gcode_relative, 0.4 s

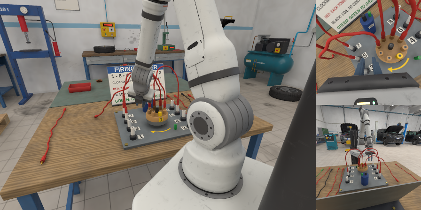R 491 -191 152, 45 -39 -80, -84 -48 -24, 22. Base. Camera -31 344 475, 56 -72 -40, -79 -61 0

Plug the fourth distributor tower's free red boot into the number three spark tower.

G91 G1 X23.1 Y42.0 Z-11.5 A13.3 B-4.3 C-9.2 S26.6
